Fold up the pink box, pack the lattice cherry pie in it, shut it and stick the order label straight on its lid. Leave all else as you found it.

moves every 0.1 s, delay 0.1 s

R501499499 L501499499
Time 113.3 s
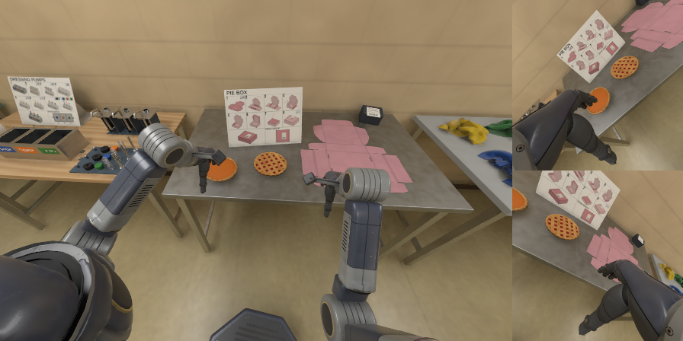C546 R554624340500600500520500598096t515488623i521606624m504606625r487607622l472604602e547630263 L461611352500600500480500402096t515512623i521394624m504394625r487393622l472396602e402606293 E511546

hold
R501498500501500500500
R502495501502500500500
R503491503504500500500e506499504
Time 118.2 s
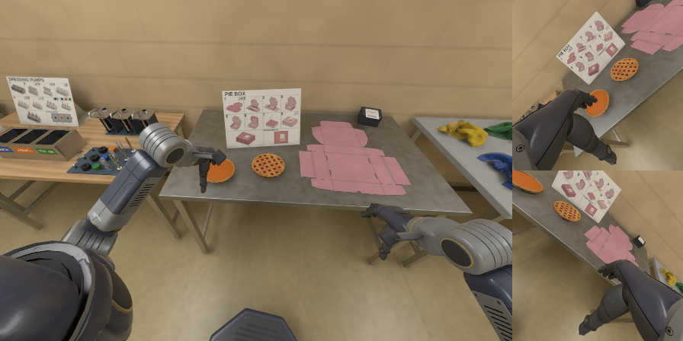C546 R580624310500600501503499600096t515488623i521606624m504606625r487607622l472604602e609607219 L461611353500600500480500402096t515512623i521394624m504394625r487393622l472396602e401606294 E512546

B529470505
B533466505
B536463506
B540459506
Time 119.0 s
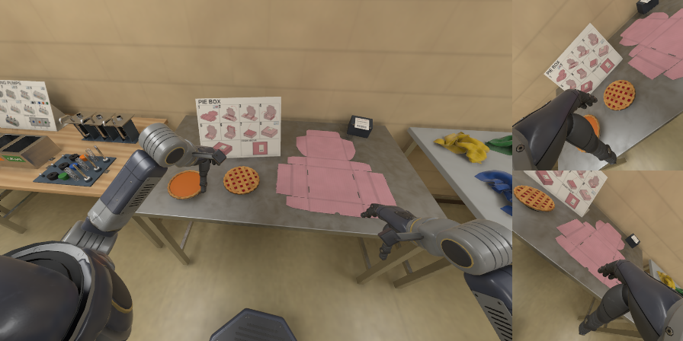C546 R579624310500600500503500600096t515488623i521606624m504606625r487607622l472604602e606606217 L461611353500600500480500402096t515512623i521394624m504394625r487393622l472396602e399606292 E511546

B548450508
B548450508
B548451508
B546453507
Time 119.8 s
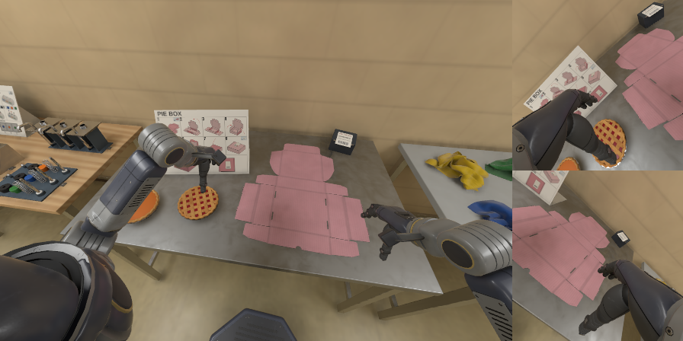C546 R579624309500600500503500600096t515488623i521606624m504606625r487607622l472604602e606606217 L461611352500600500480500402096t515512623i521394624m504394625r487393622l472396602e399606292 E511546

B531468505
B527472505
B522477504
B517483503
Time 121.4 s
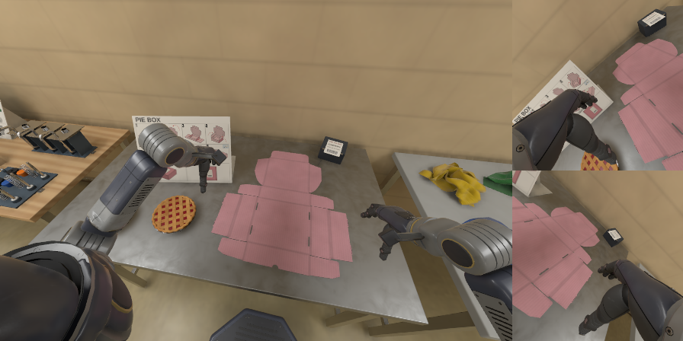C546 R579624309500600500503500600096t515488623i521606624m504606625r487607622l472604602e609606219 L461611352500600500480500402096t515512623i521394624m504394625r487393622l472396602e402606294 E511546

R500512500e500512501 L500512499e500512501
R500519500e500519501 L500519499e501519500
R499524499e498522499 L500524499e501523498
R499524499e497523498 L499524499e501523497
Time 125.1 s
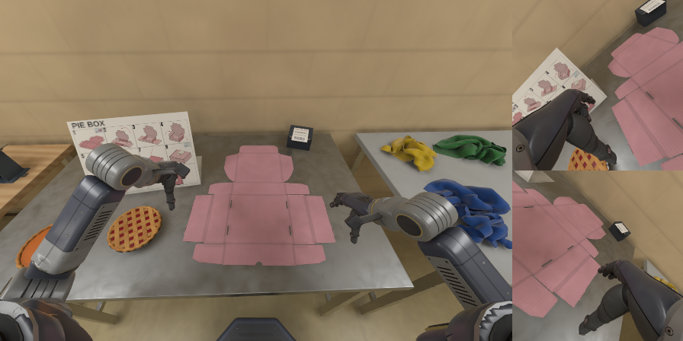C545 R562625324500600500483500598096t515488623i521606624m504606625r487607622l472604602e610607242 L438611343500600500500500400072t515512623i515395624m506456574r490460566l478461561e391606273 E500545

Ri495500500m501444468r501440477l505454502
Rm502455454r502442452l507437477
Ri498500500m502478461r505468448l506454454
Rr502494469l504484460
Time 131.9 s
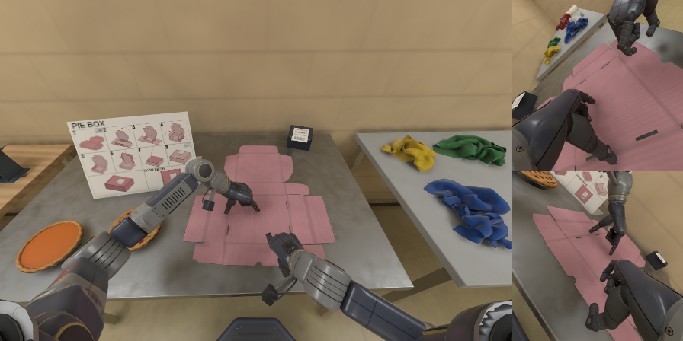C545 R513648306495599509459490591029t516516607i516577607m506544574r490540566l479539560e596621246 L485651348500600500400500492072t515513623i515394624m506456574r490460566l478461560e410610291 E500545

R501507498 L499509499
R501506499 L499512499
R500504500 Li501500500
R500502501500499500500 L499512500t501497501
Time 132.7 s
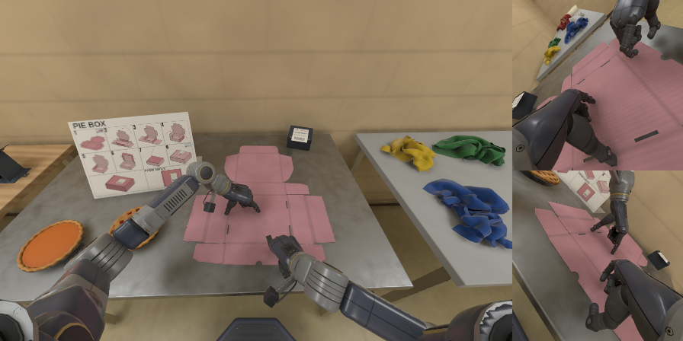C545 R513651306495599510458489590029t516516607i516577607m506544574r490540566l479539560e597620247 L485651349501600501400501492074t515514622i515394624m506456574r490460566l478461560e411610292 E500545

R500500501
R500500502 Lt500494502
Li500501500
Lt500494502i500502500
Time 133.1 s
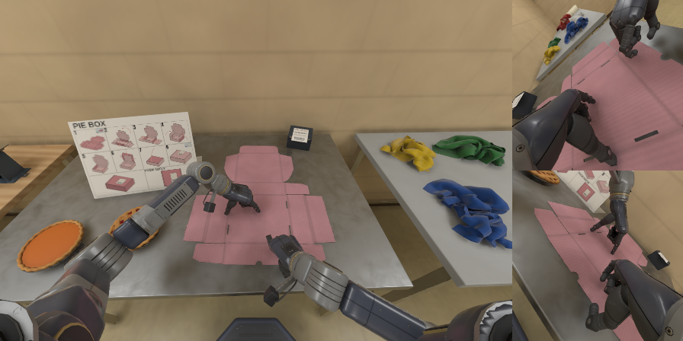C545 R513651307495599509458489590029t516516607i516577607m506544574r490540566l479539560e597620247 L485651349501600501400501492074t515514622i515394623m506457574r490460566l478461560e411610292 E500545

Li500503501
Lt500493502i500505502
Li500507502
Li501508502
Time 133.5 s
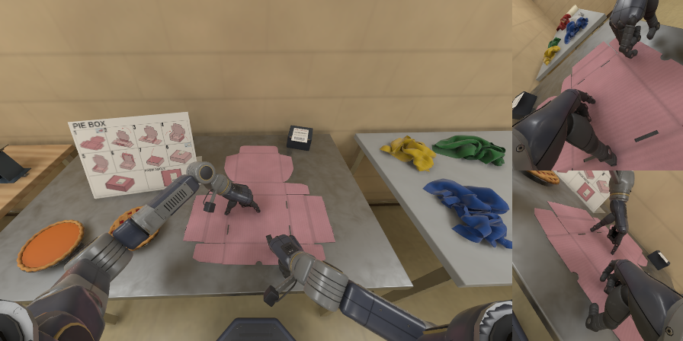C545 R513651307495599510458489590029t516516607i516577607m506544574r490540566l479539560e597620247 L485651349501600501400501492074t515514622i515395624m506456574r490460566l478461560e411610292 E500545

Lt500492502i501509502
Li501510503
Lt500490503i501512503
Li501513504
Lt500489503
Li501513503
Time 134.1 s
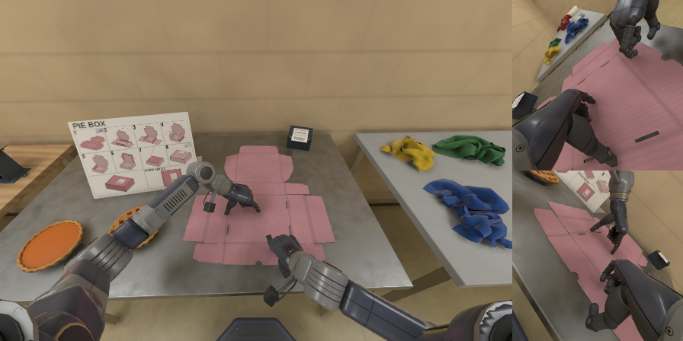C545 R513651307495599509458489590029t516516607i516577607m506544574r490540566l479539560e597620247 L485651349501600501400501492074t515515622i515396624m506457574r490460566l478461560e411610291 E500545

R500503500 Lt500488503
R500506500 L498510498i500513503e499499500
R500508500 Lt500489503
R500507500 L498510499
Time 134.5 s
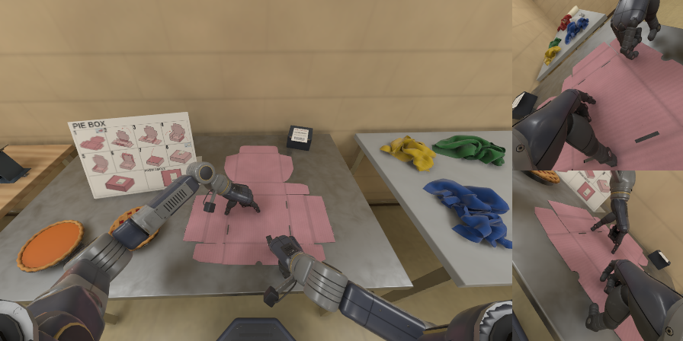C545 R513653306495599509458490590029t516516607i516577607m506544574r490540566l479539560e598620247 L485651349501600501400501492073t515514622i515396624m506456574r490460566l478461560e410610291 E500545

R500505502 Lt500491502i501513503
R500502505 Lt500492502
R500501507 Lt500493501
R500501508
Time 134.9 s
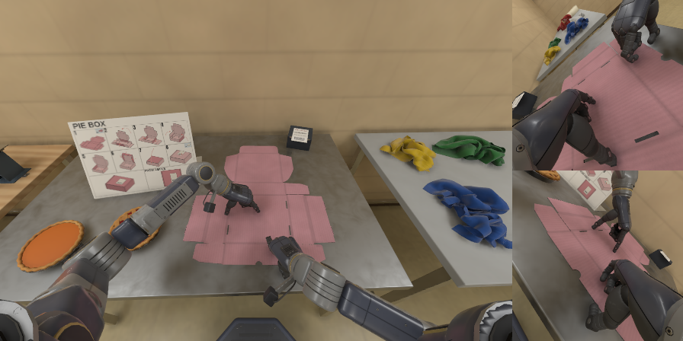C545 R513654307495599509458490590029t516516607i516577607m506544574r490540566l479539560e598620247 L485651349501600501400501492073t515514622i515396624m506456574r490460566l478461560e410610292 E500545

hold
hold
R500500503502500501500
R500497503505500502500
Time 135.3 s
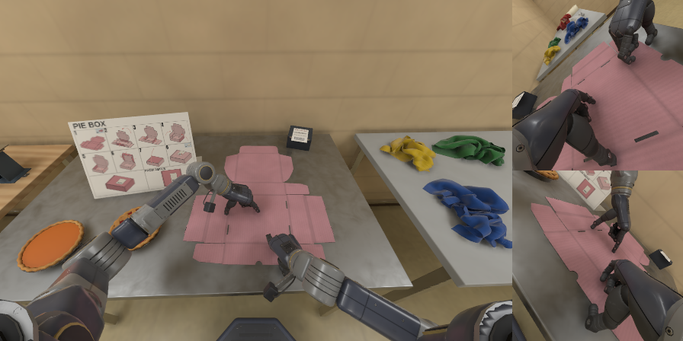C545 R513654309495599509458490590030t516515607i516577607m506544574r490540566l479539560e597620247 L485651349501600501400501492073t515514622i515396624m506456574r490460566l478461560e410610292 E500545

R500494503506500502500
R500493502506500502500e508494499
R500491502507500503500t499503498e510492501
R500490503507500504500t498503498e510491501
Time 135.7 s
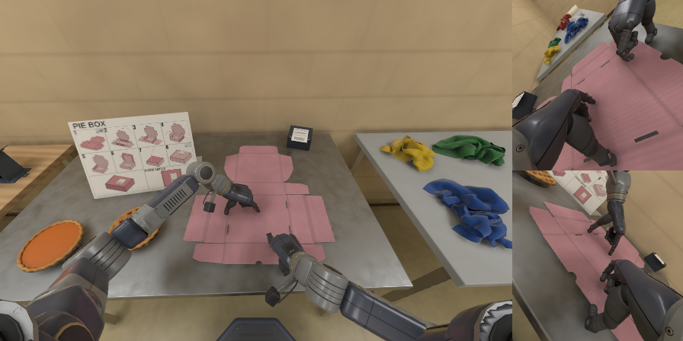C545 R514652309493598516459482589031t517514608i516577607m506544574r490540566l479539560e600618246 L485651349501600501400501492073t515514622i515396624m506456574r490460566l478461560e410610292 E500545

R500489504507500504500t498504498e509491500
R500490503507500503500e508491500
R499486504507500503500t500499500e508491504
R500480508508500504500e506492504
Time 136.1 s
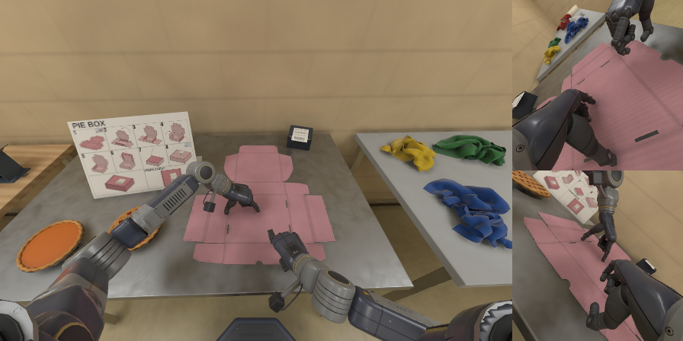C545 R513648311488596527460470587027t515518606i516577607m506544574r490540566l479539560e604614246 L485651349501600501400501492073t515514622i515396624m506456574r490460566l478461560e410609292 E500545

R500479514
R500482520502500501500 Lt499494501
R499487523
R500491525 Li502513503
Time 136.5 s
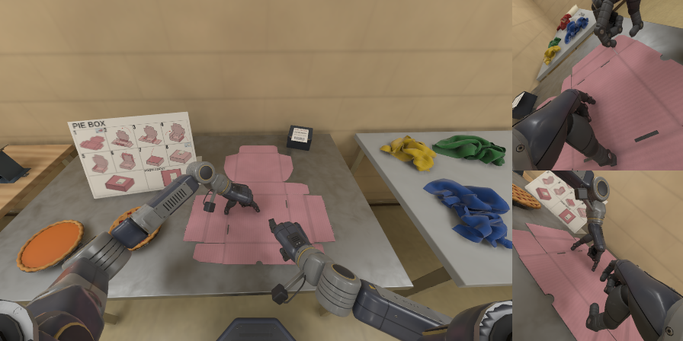C545 R513638318484593534461462584029t515517607i516577607m506544574r490540566l479539560e604613252 L485651349501600501400501492073t515514622i515396624m506456574r490460566l478461560e410610292 E500545

R500496527499500499500e490508515
R500502528497500498500e488509517
R500509526493500497500e489504524 L499510498499501501500
R500514524490500495500e491498531
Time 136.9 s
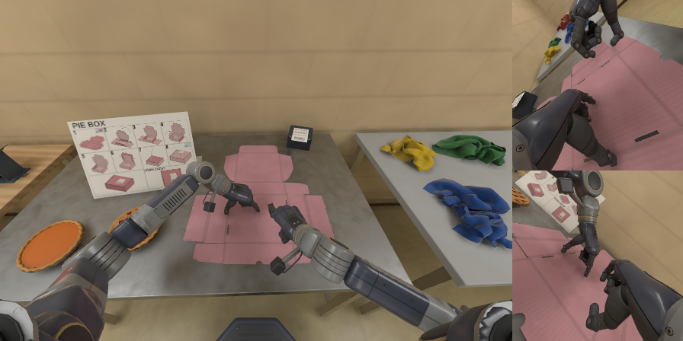C545 R513637329486594531461465585029t515517607i516577607m506544574r490540566l479539560e601615257 L485651349501600501400501491073t515514622i515396624m506456574r490460566l478461560e410609292 E500545

R499518522489500495500e491496533
R499520519489500495500e491495530
R500513511492501496500
R500504503
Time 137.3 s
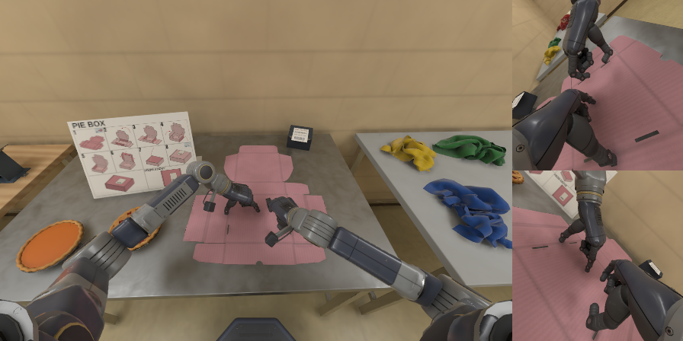C545 R514645338493599515458483589029t515517607i516577607m506544574r490540566l479539560e597614271 L485651349501600501400501492073t516514622i515396624m506456574r490460566l478461560e410609292 E500545

Lt498493501
hold
R500500500
hold
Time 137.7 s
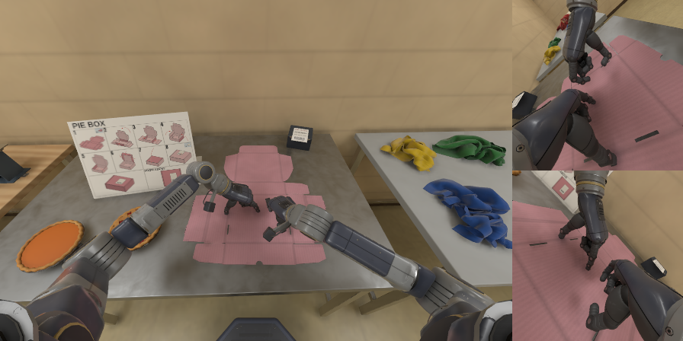C545 R514646338494599513459486590029t515517607i516577607m506544574r490540566l479539560e596614273 L485651349501600501400501492073t515514621i515396624m506457574r490460566l478461560e410609292 E500545

hold
Lt498494501
hold
hold
hold
hold
Lt497494501
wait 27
Lt496493501
hold
hold
hold
hold
hold
hold
hold
hold
hold
hold
Li503513503
hold
hold
hold
R500501483
R500503467499499500500 Lt497494501
R500503461e506503478
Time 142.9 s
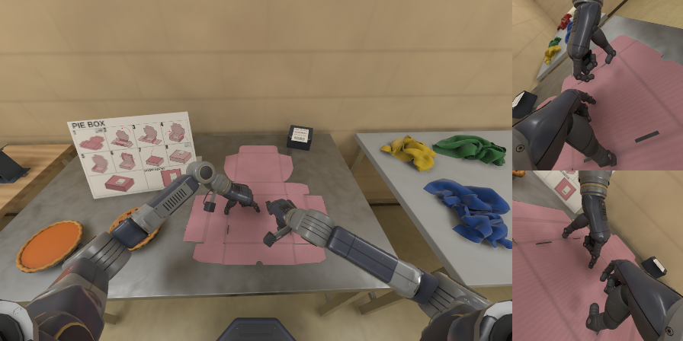C545 R514647333494599512459486590029t515517607i516577607m506544574r490540566l479539560e597614271 L485651349501600500400501491073t515514621i516396624m506456574r490460566l478461560e410609291 E500545

R500503461499500499500e507501481 Li502513503
R499503461498500499500
R499504463
R500509467
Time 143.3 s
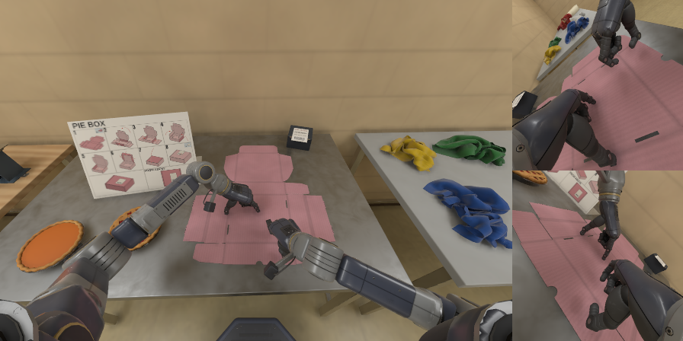C545 R513648316495599511458488590029t515517607i516577607m506544574r490540566l479539560e600616261 L485651349501600501400501491073t515514621i516396624m506457574r490460566l478461560e410609292 E500545

R500514473499500499500
R500513485
R500509495
R500507500
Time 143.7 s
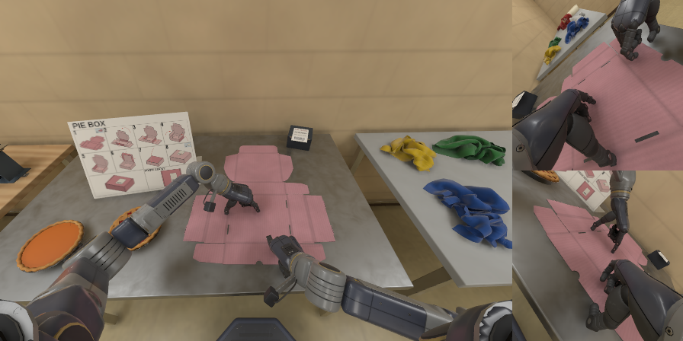C545 R514653307495599510458489590029t515517607i516577607m506544574r490540566l479539560e603614256 L485651349501600501400501491073t515514621i515396624m506456574r490460566l478461560e410609292 E500545

R500506500
R500504500
hold
hold
Rt502498501
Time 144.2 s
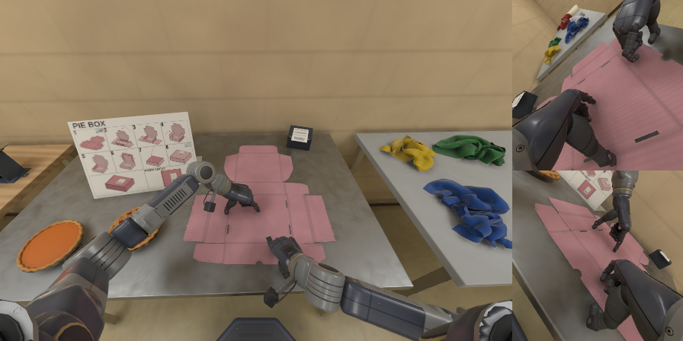C545 R514654307495599510458489590028t515517606i516577607m506544574r490540566l479539560e603614256 L485651349501600501400501491073t515514621i515396624m506456574r490460566l478461560e410609292 E500545

hold
hold
hold
R500504500500500500500t502498500
hold
Rt502497500
hold
hold
Rt501497501 Li501513503
hold
hold
hold
Rt502496500
Li502513503
hold
Lt498494501
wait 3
Rt502496500 Li503512503
hold
hold
R500503499t502495500
R500502500
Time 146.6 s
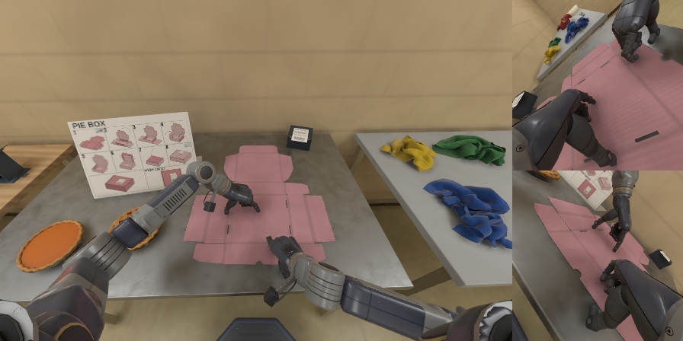C545 R514654307496599509458490590029t516516607i516577607m506544574r490540566l479539560e603614256 L485651349501600501400501491073t515514621i515396624m506456574r490460566l478461560e410609292 E500545

R500501503t501496500
R500502505
R500502507
R500503508
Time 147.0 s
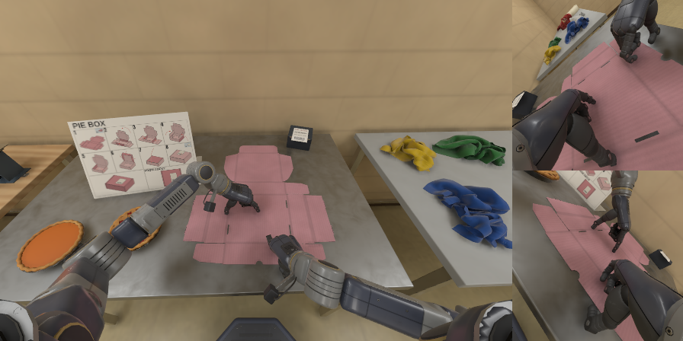C545 R514654308495599509458490590032t517513608i516577607m506544574r490540566l479539560e602614257 L485651349501600501400501491072t515514622i515396624m506456574r490460566l478461560e410609292 E500545

Rt499500499
Rt499501499
hold
Rt499501498
R500502502t499501498 Lt498494501
Rt498501498
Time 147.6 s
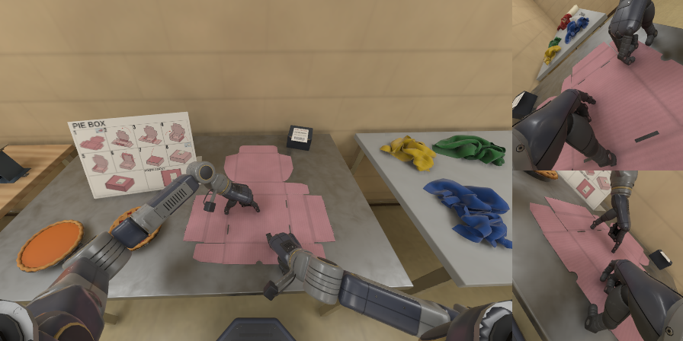C545 R513654310495599509458490590031t517515607i516577607m506544574r490540566l479539560e602615257 L485651349501600501400501491072t515514622i515396624m506456574r490460566l478461560e410609292 E500545

Rt498501498
hold
Rt498502498
hold
hold
hold
Lt499494501
hold
hold
hold
hold
hold
Rt498502498
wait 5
R501500504504500501500
R501499503507500503500
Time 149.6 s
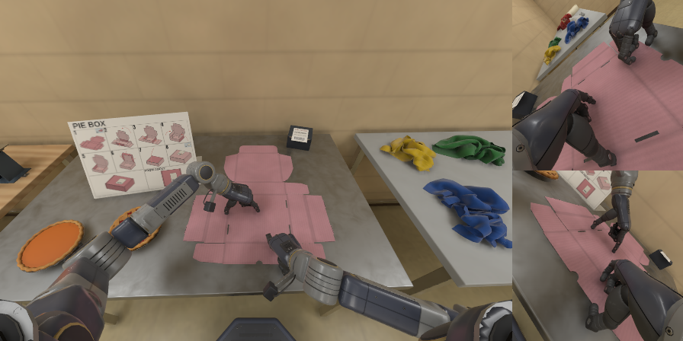C545 R513654309495599510458489590030t516516607i516577607m506544574r490540566l479539560e602614257 L485651349501600501400501491072t515514622i515396624m506456574r490460566l478461560e410609292 E500545

R501498503508500504500
R501496503507500503500 Li502512503
R501494503508500503500t498502499
R500493502509500504500
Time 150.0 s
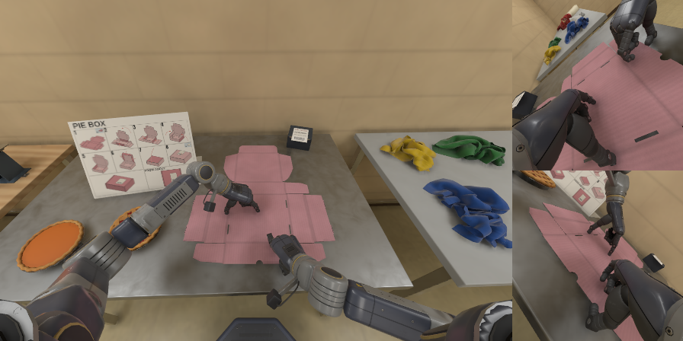C545 R514653310491598519459479589029t516516607i516577607m506544574r490540566l479539560e604613253 L485651349501600501400501491072t515513622i515397624m506456574r490460566l478461560e410609292 E500545

R500492502508500504500e506494493
R500491503506500503500e507492500
R500489504505500502500e506493503 Lt500495501
R500489504505500502500e505494504
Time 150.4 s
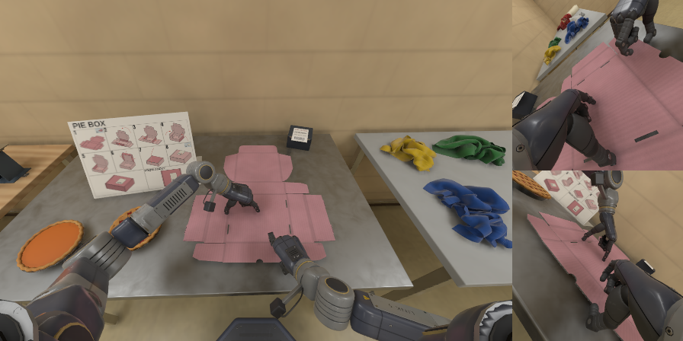C545 R514650310486594530461467586029t516516607i516577607m506544574r490540566l479539560e607610250 L485651349501600501400501491072t515513622i515397624m506456574r490460566l478461560e410609292 E500545

R500492503t498502498
hold
hold
hold
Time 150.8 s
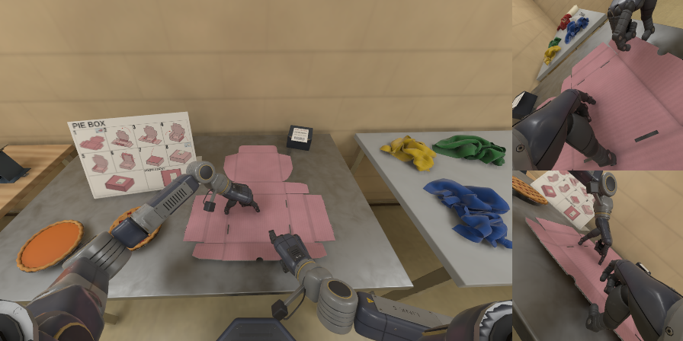C545 R514647310484593534461463584030t515516607i516577607m506544574r490540566l479539560e608609251 L485651349501600501400501491072t515513622i515397624m506456574r490460566l478461560e410609292 E500545

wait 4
Rt499502497
hold
hold
hold
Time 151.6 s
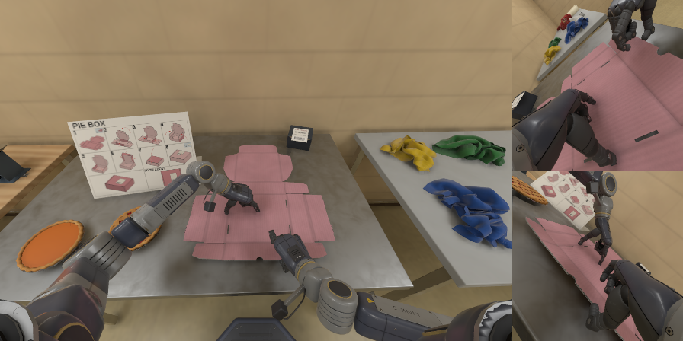C545 R514647310484593534461463584029t516517607i516577607m506544574r490540566l479539560e608609251 L485651349501600501400501492072t515513622i515397624m506456574r490460566l478461560e410609292 E500545

R499498503t499501498
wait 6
Rt500500499
hold
hold
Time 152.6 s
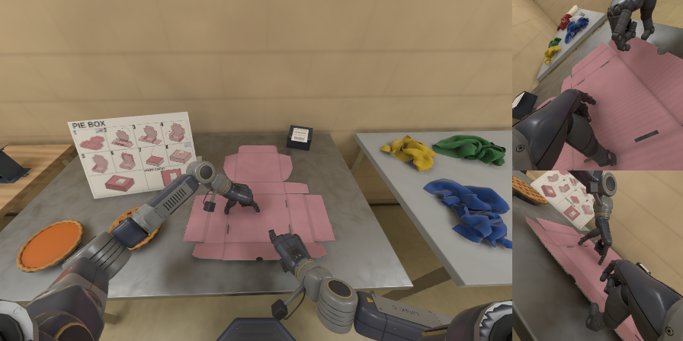C545 R514647311484593534461463584029t516516607i516577607m506544574r490540566l479539560e608609251 L485651349501600501400501491072t515513622i515397624m506456574r490460566l478461560e410609292 E500545

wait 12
Li503512503
hold
hold
hold
hold
hold
hold
Rt499501499
hold
hold
hold
hold
Li502512503
R500498502
R500494505500499500500
R500490508
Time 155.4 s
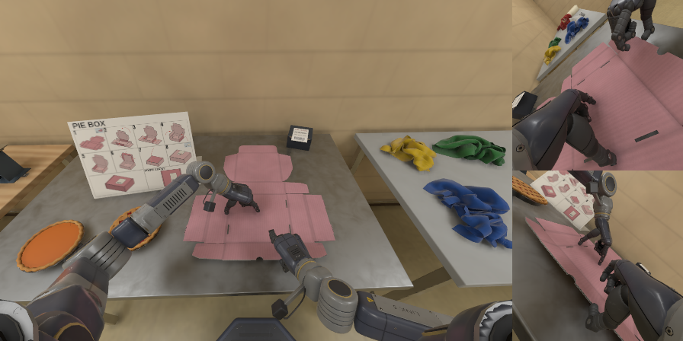C545 R514647311484593533461463584030t516516607i516577607m506544574r490540566l479539560e608609251 L485651349501600501400501491072t515513622i515397624m506456574r490460566l478461560e410609292 E500545

R500489509
R500488511501500500500
R500485516 Li503512503
R500483523t498503498 Lt500495501
